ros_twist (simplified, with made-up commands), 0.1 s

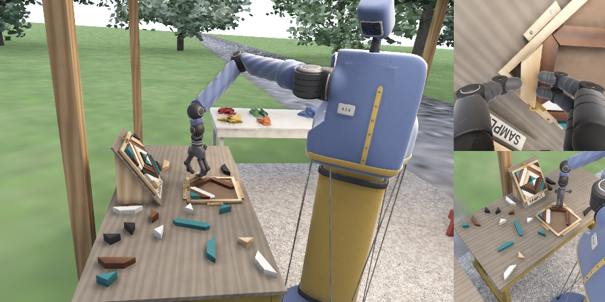R 131 -775 899, 0 0 -100, 14 99 0, 25, tips 0 -25 159, 15 23 160, -15 23 160. Base. Camera 1479 119 1659, -83 -44 -35, -49 87 6

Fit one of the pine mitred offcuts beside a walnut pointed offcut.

twist: {linear: {x: 0.008, y: -0.001, z: -0.016}, angular: {x: 0.00, y: 0.00, z: 0.00}}
gripper: {position: 0.011}
thumb: {thumb_x: 0.000, thumb_y: 0.000, thumb_z: 0.000}
index: {index_x: 0.000, index_y: 0.000, index_z: 0.000}
middle: {middle_x: 0.000, middle_y: 0.000, middle_z: 0.000}
cmd_vel: {linear: {x: 0.000, y: 0.000}, angular: {z: 0.00}}
